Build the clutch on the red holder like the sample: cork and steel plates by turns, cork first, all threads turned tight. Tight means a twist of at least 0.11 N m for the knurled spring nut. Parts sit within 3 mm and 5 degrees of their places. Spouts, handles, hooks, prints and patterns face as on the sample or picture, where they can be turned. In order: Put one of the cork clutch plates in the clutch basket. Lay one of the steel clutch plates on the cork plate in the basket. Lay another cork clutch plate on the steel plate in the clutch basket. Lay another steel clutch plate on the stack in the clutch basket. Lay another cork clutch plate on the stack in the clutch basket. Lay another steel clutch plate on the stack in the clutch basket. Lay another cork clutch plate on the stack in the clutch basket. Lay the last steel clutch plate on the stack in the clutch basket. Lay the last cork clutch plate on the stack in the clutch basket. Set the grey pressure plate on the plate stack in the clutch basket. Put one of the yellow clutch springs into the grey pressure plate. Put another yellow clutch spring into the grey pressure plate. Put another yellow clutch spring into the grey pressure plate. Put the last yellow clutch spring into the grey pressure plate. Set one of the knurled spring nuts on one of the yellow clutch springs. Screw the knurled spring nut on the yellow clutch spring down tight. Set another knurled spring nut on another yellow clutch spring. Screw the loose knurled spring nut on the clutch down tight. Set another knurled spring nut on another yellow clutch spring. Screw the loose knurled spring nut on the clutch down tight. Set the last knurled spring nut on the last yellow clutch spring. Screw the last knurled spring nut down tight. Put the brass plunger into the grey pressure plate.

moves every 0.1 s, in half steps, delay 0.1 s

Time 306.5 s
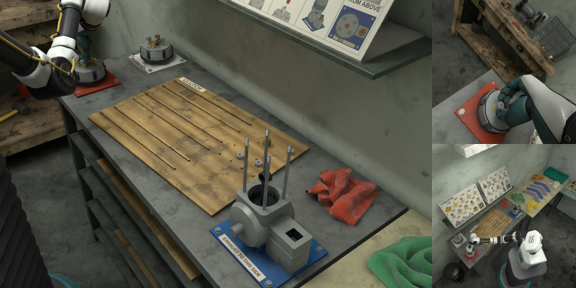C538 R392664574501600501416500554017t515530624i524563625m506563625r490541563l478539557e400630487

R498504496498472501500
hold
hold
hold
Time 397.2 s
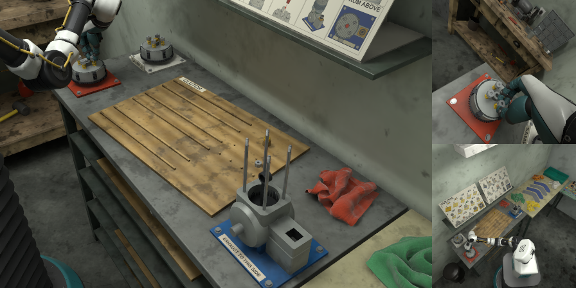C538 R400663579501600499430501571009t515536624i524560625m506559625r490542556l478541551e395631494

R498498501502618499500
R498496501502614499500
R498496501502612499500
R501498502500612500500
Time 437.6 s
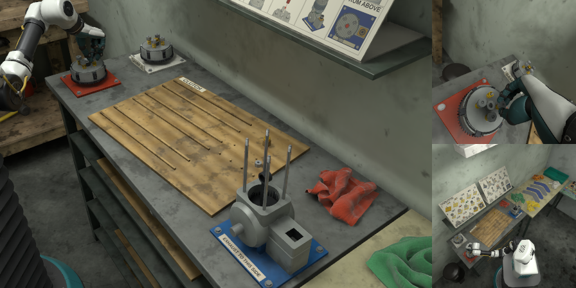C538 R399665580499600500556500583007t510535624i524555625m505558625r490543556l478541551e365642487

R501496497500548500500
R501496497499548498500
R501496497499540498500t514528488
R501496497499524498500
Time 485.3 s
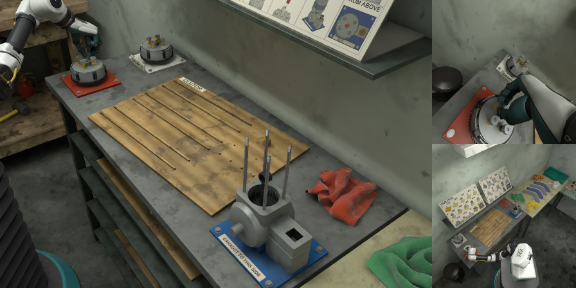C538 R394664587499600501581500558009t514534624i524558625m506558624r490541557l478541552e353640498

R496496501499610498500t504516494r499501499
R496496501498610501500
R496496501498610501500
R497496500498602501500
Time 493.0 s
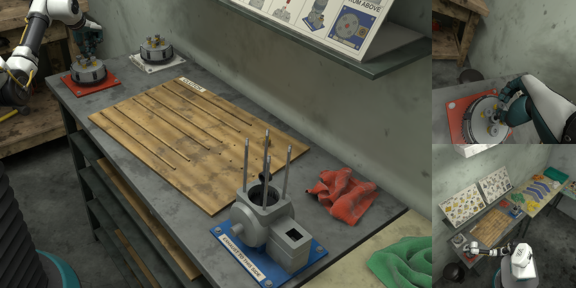C538 R394664587500600500521499598018t515530624i524563625m507563625r490540564l478540558e367642491

hold
R499496498500500500500
Rl501499501
Rt500506500i500496501m500494500
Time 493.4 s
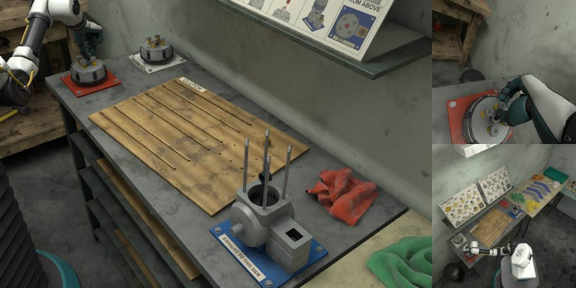C538 R394664587500600500520499598018t515530625i524563625m506563626r490540566l478540559e368642491

R499498498500504500500
R497498500500516500500i500495500
R497498500500542500500t501506498i499498499m500498499
R497498500500570500500t501512496i499496498m500496497r500500497l500500498
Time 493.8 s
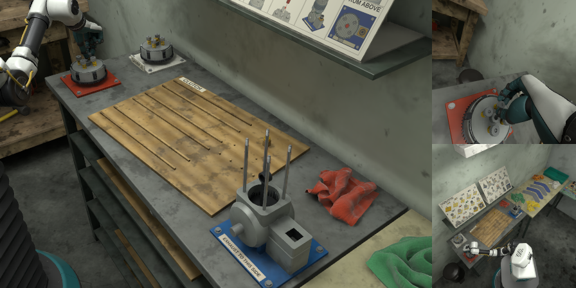C538 R394664587500600500528500596012t514532625i524559626m506559626r490540566l479539560e367642491

R497498500500592500500t502514495i499496498m499495497
R496496501500602500500t502514495i499495498m499494497r500500497l501500497
R498496501500608500500t502517494i499493497m499492496r500500497l501501497
R498496501499610498500r500500497
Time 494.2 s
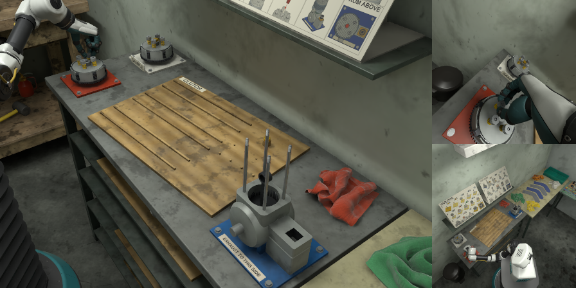C538 R394664587499600501585500552009t515535624i524559625m506559625r490540562l479539557e352639500

R498496501499610498500t502517494i499492497m500491496r500500497l500500498
R498494501499596498500r500500497l500500498
R499494498500560500500
Rt504517494i498493498r500501497l500501498
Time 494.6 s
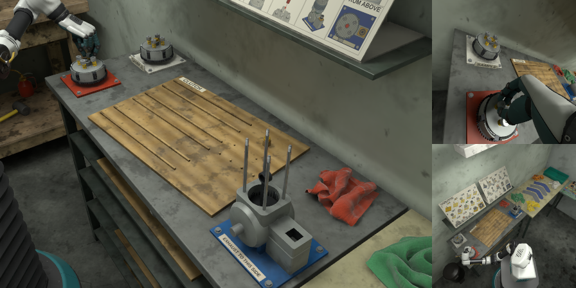C538 R394664587500600500600500491009t513535624i524558625m506559625r490540559l479540554e351631512

hold
hold
Rt505518494r499501499l500501499
hold
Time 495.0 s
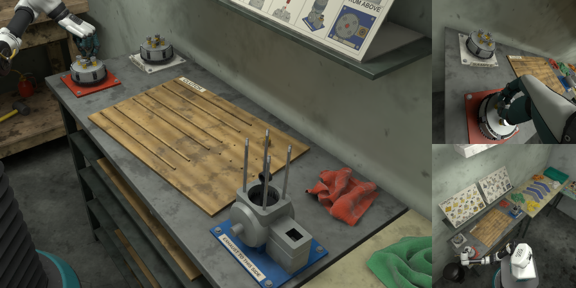C538 R394664587500600500599500490009t513535624i524559625m506559625r490541557l479540552e351631512

hold
Rt505518494r500501499l500501499
hold
hold
R501494497500496500500t504512496i499495498m500493497
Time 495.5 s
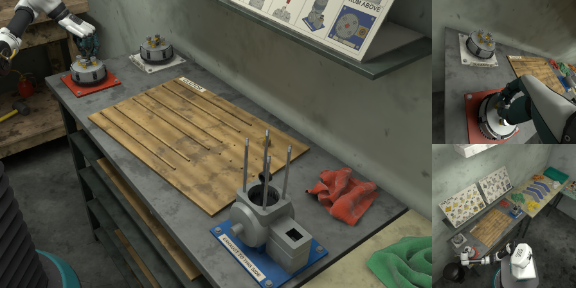C538 R394664587500600500599500490009t513535624i524559625m506559625r490542556l478542551e351631512

R501494497500490500500t501503499i500499499m500498499
R498490497500478500500t500499500i500502500m500502500
R498486497502464499500t499497500i500504500m500504500
R499488498502438499500m500504500
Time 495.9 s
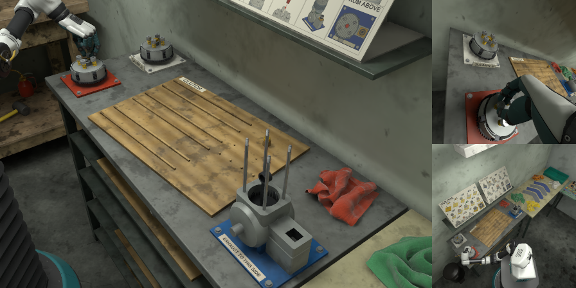C538 R394664587500600500600500501013t514533624i524560625m506560625r490542556l478542551e350633509

R499494498500414500500
R498498497499400498500t501499500m500501500r500499502l501498502
R496498498502398499500t501499500r500498506l500499503
R497498500502398499500t502499500i500501500l501498506
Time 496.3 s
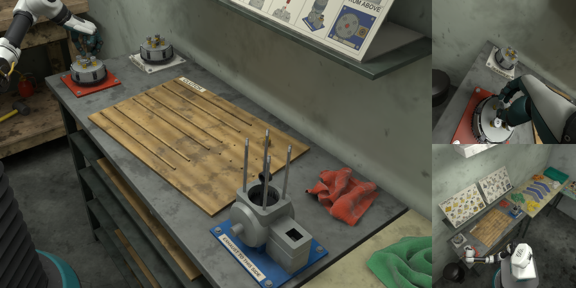C538 R394663587500600500586500551017t513531624i524563625m506564625r490542556l478542551e352638500

R499496498502398499500l500499504
R499496498500398500500r500500502
R497496500500398500500r500500502l500500502
R497498500500396500500r500500502
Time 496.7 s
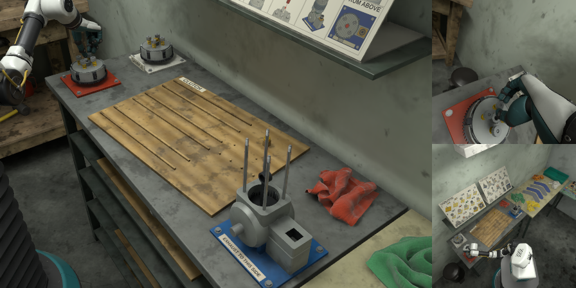C538 R394663587500600500522500598019t515530624i524563625m506564625r490540562l478540557e370641491

R497498499500398500500r500500502
R498496497498398501500r500500502l500500501
R498496497498402501500r500500502
R499502498501422502500l501500501
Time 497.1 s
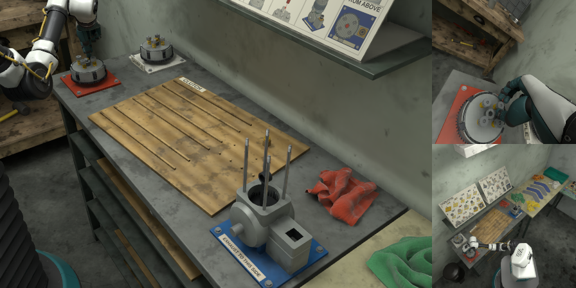C538 R394663587501600500451500587018t515530624i524564625m506564625r490540565l478540558e386635495

R497506499501446502500
R499504498498472501500
Rl500499501
R498498497
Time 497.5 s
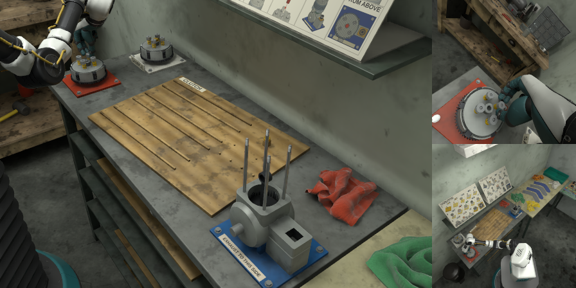C538 R394664587500600501426500567019t515530624i524564625m506564625r490540566l479540559e388631499

hold
hold
hold
R497498500
hold
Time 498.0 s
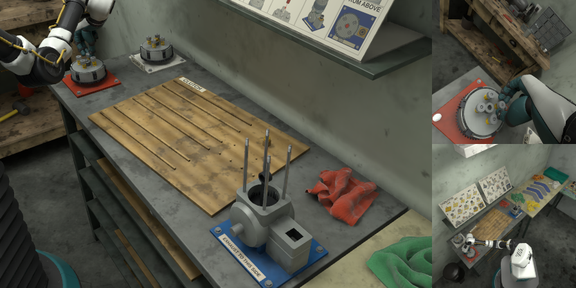C538 R394665587500600500426500567019t515530624i524564625m506564625r490540566l479539560e388631499

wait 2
Rt500505500i500497500m500495500
hold
Rt500502500i500497500m500495500
Rt500499500i500496501m500495500
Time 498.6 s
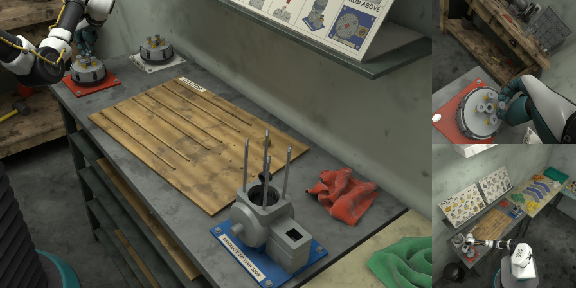C538 R394665587500600500426500567013t515532625i524561625m506559625r490540566l479539560e388631500

Rm500499500
Ri500495500
Ri500493500
Rt500502500i500496500m500499500
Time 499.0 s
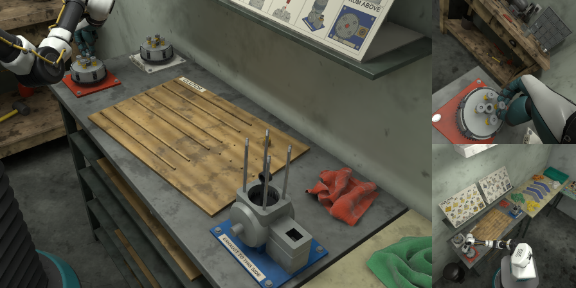C538 R394665587500600500426500567013t515530625i524558626m506558626r490540566l479539560e388631500

Rt501512497i499495498m500495498r500500499l500501499
Rt502519494i498493496m500492496r500500497l501500497
Rt502521493i497492496m499491496
Ri497491496m499491496r500500497l501501497
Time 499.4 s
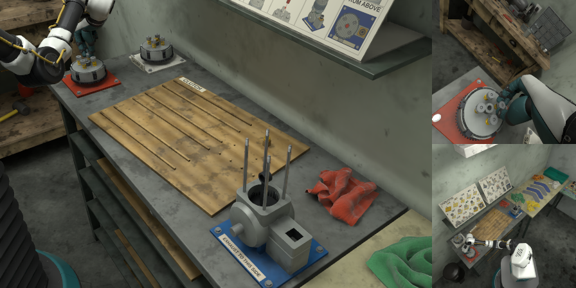C538 R394665587500600500426500567009t515533624i524556626m507557625r490540564l479539558e388631500

R497496500r500500497l501501497
Rt503519493i498490496
R498496501500514500500r500500497l500500498
R498496501500538500500t503522492i498489496m500490495r500500497l500500498
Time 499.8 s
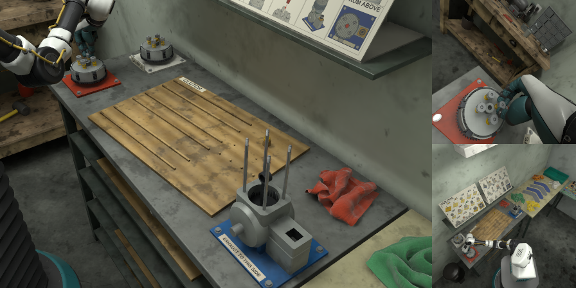C538 R394665587500600500426500567008t514533624i524556625m506557625r490540561l479540555e388632499

R497496500502556499500t503520493i498490496l500500498
R497496500502562499500t504523491i497489495m499489494r500501497l500501498
R497496500500562500500t506526490i497488495m499487494l500501498
R500496500500556500500t507527489i497488495m499486493
